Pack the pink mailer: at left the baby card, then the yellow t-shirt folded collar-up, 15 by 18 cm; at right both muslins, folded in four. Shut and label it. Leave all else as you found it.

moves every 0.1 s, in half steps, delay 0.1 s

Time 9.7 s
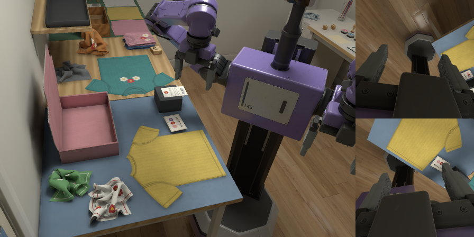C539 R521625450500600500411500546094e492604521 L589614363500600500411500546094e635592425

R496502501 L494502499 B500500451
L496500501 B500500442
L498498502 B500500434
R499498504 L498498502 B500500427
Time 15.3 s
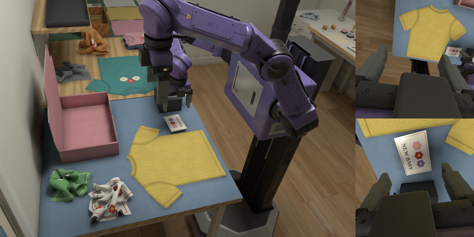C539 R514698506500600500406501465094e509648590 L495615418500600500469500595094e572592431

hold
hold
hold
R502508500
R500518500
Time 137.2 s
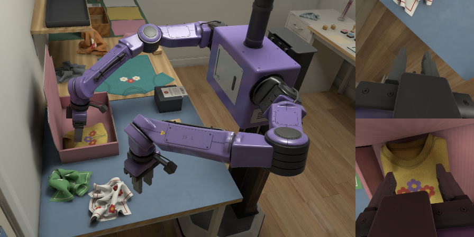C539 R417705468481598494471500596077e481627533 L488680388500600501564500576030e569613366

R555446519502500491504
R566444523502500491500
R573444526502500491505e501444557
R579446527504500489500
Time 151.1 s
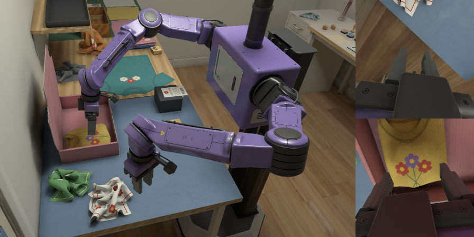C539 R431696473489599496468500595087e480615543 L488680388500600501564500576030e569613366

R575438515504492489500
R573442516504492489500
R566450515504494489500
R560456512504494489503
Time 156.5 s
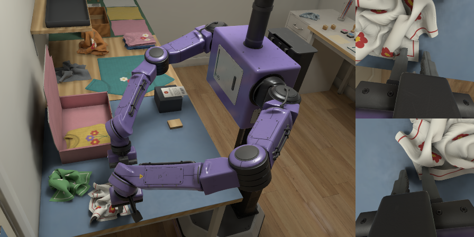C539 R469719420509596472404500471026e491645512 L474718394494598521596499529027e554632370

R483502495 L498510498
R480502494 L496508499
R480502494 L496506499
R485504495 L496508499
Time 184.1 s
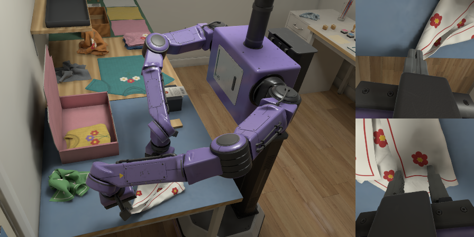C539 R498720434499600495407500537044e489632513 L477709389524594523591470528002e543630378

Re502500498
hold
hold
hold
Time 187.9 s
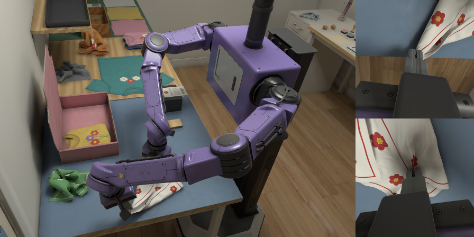C539 R495720436499600494407501536003e488631515 L477709389524594523591470528002e543630378

R494462501495494497500e489488518
R494460501495494497500e488492523
R493462504493494497500e488486523
R493464504493492497500e490484520
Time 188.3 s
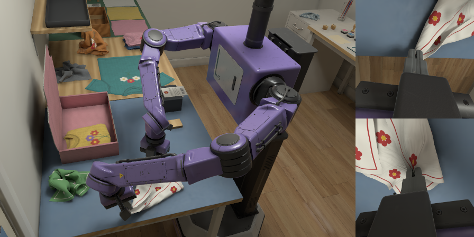C539 R494713436501600491406504533003e486628519 L477709389524594523591470528002e543630378

R495470503e493486516
R496478501498496498500e496494509
hold
hold
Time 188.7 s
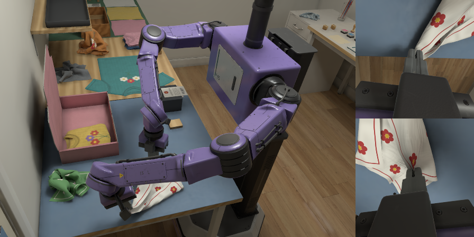C539 R493708436502599489405505530003e485626521 L477709389524594523591470528002e543630378

hold
hold
R499496504500498500500 L503492504
R496490509498494500500 L505484505500500502500
R491480516498488500500 L510470510499500506500
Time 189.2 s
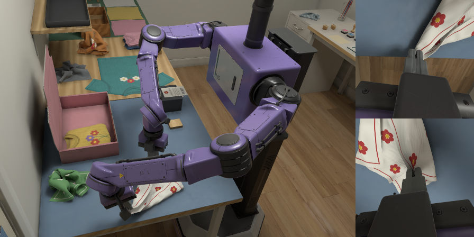C539 R493708436502599489405505529003e484626522 L477708390524594523591470528002e544629377

R488472523498484500500 L515458515498500509500
R486464529498480500500 L522446520496500511500
R484458532496478499500 L525438523496500511500
R484454532496476499500e486488550 L527434523496500511500
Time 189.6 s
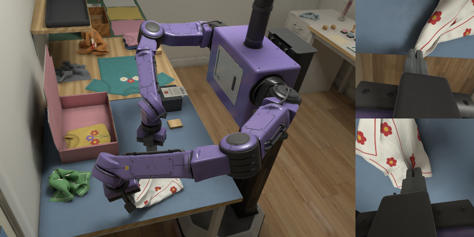C539 R491703441503599488402505519003e482623528 L480700392518596521593476529002e551623372

R484454532496476501500e488488549 L530432525498500511500
R486454529496478501500e490490543 L531434522498502509500
R489456525496478501500 L533438522498502509500
R494460520496480501500 L533444520497500507500
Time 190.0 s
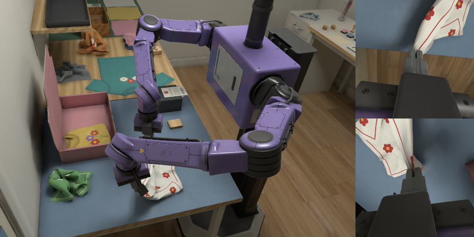C539 R488695446505599485400506505003e480621537 L485688396512597519594483529002e560617369

R500462518496482503500 L533450520497500507500e542488485
R506464517496484503500 L534454517499500504500
R509462516496486503500 L536456517499500504500
R513464516498486502500 L539456519499500504500
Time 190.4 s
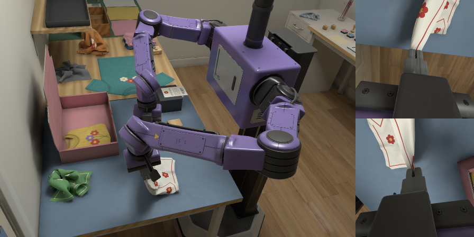C539 R488688449505598483400504493003e480618541 L491679400507598518595488529002e568615366

R518462517498486502500e500486522 L539456521499500504500
R520462518496486503500e500488522 L541458520499500504500
R524462518496486503500e501488524 L540458518
R526462517496486503500 L542460518499500504500
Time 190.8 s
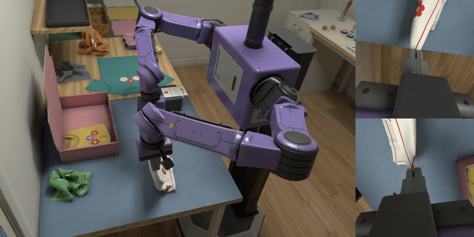C539 R491681452505598482401502485003e480615546 L498672403504599517595491529002e576614364

R528462515498488502500 L544460517
R528464515498488500500 L546462517499500504500
R529464514500490500500 L546462517499500504500
R534464516500492500500 L548462517499502504500
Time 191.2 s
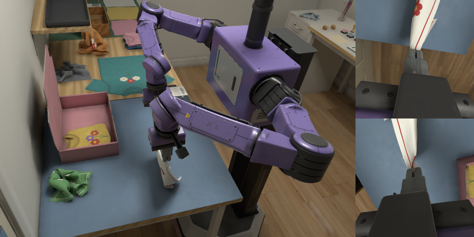C539 R496674455505598481403501477003e481612549 L506665406501599516595494530002e583614363

R536462515500492502500e506480507 L553460518499502504500
R540460516500492500500 L559460519499500504500
R542460516500494500500 L559460519499500504500
R537466513500496500500 L550468516499500504500
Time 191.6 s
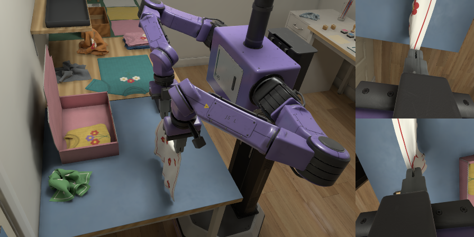C539 R503667458506598481404500472003e482607550 L516657409498599515596498529002e592616363

R529478510500496500500 L537476511
R513488505 L520488506
hold
R500498500
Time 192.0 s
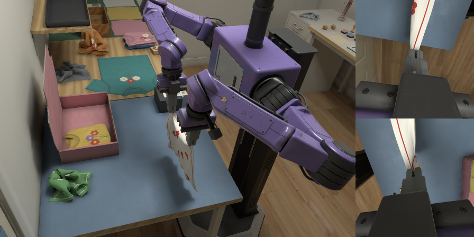C539 R508664459506598481404500471003e483605551 L522653411496599515596500529002e596617363

hold
hold
hold
hold
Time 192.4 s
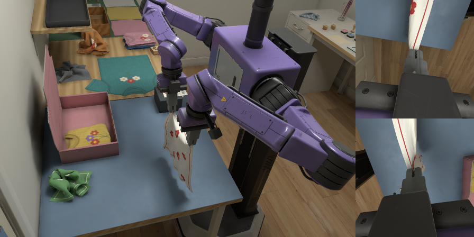C539 R508663459506598481404500471003e483605551 L522653411496599515596499529002e596617363

hold
hold
hold
hold
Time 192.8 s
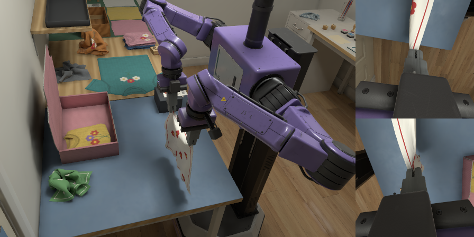C539 R508663459506598481404500471003e483605551 L522654411496599515596499529002e596617363

hold
hold
hold
hold
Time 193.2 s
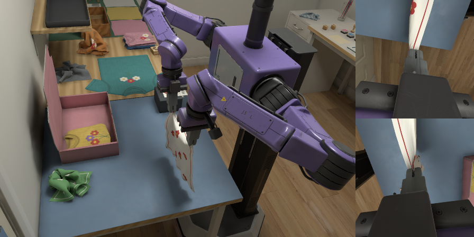C539 R508663459506598481404500471003e483605551 L522654411496599515596499529002e596617363

hold
hold
hold
hold
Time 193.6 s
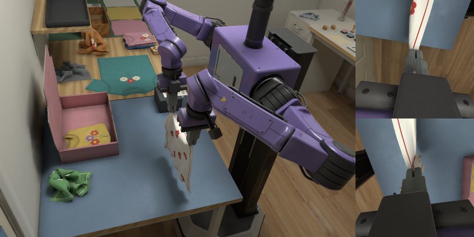C539 R508663459506598481404500471003e483605551 L522653411496599515596499529002e596617363

hold
hold
hold
hold
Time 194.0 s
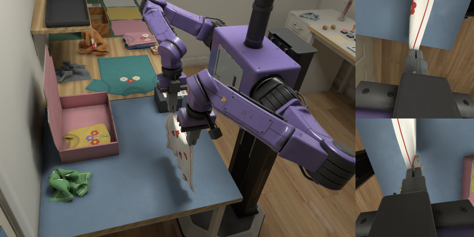C539 R508663459506598481404500471003e483605551 L522653411496599515596499529002e596617363

hold
hold
hold
hold
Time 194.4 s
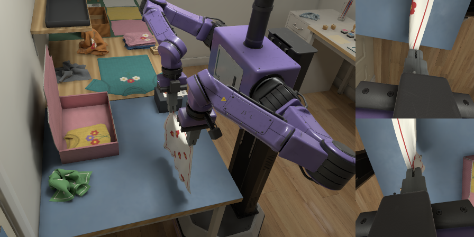C539 R508663459506598481404500471003e483605551 L522653411496599515596499529002e596617363

hold
hold
hold
hold
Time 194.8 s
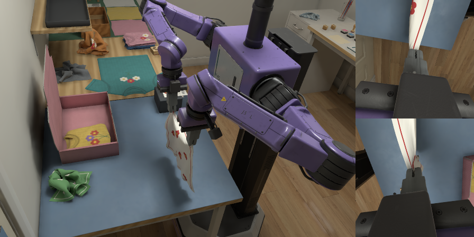C539 R508663459506598481404500471003e483605551 L522653411496599515596499529002e596617363

hold
hold
hold
hold
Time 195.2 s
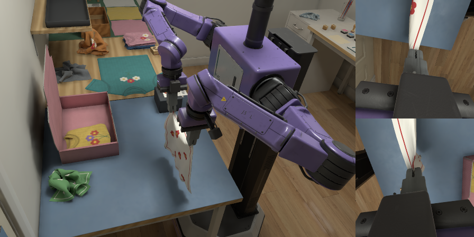C539 R508663459506598481404500471003e483605551 L522653411496599515596499529002e596617363

hold
hold
hold
hold
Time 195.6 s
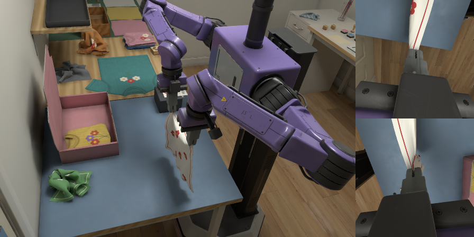C539 R508663459506598481404500471003e483605551 L522653411496599515596499529002e596617363

hold
hold
hold
hold
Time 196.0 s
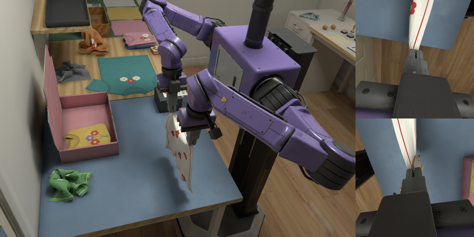C539 R508663459506598481404500471003e483605551 L522653411496599515596499529002e596617363

hold
hold
R503506504502500498500 L504504501
R504512507 L508512500500500498500
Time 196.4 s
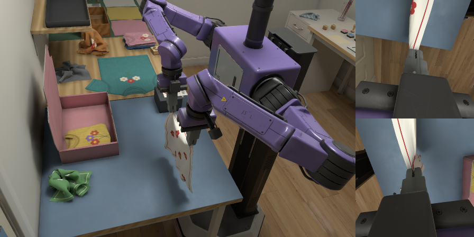C539 R508663459506598481404500471003e483605551 L522654411496599515596499529002e596617363

R507522513501500496500 L513520502501500496500
R509526514501500494500 L513526502501500494500
R506528511502500491500e491524508 L509528502503500493500
R499526506504500491500e491526504 L502526500502500491500
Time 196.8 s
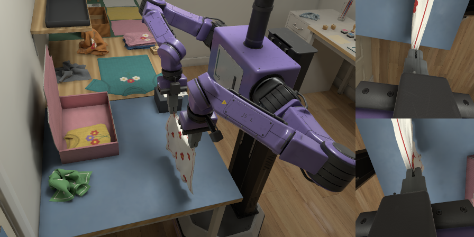C539 R509667461509598481404503471003e482608552 L524657411499599515596497529002e596619362

R484524499504500491500 L484524493502500489500
R468522492504500489500 L469522488502500487500
R454522487504500489500 L454520485503500487500
R446522485504500489500 L447520482504500489500
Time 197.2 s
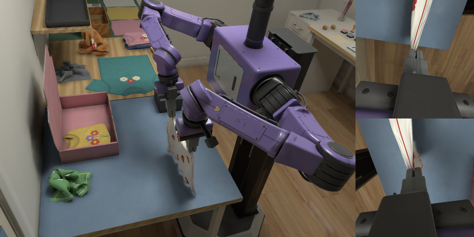C539 R506671461515597484405510471003e481612552 L521662410505598517595490529002e591616363

R448522484504498491500 L447522482502500491500e446486505
R450524486502500491500 L452524483501500494500
R456526486503500493500e494532489 L456526485501500496500
R457528488501500496500 L456526486501500496500
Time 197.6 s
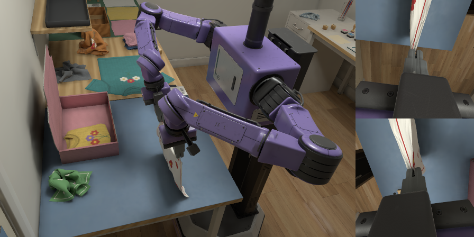C539 R497676458521597485406516471003e480617549 L512666408511597519594483529002e582614364

R459530488501500496500 L458528486501500496500
R457532488502500498500 L458530486
R459534488502500498500 L458532486500500498500
R459534488 L458534486500500498500
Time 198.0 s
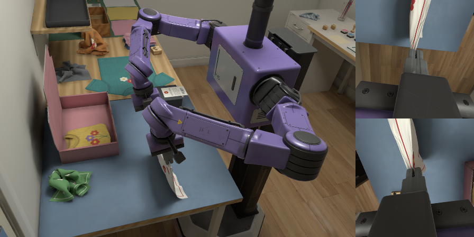C539 R489681456524596486406519471003e479622546 L505671405514597520594480529002e575613365

R459534488 L458534486
R457534488 L458536486
R454540487e500530478 L456538485498500502500
R452544485500500502500e500536482 L454542483
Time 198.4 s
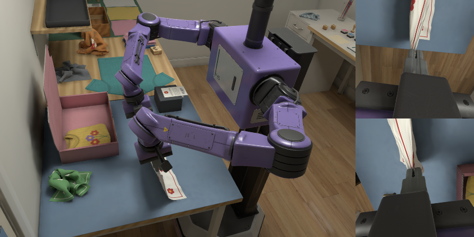C539 R482687453525596486406520471003e479626543 L497677403515597521594479528002e567614367

R450548486499500504500 L452546483497500505500e463524508
R450546486499500506500 L450548484497500507500e463524510
R454546487499500506500 L454546485e467528509
R459538488499500506500 L458536486497500507500
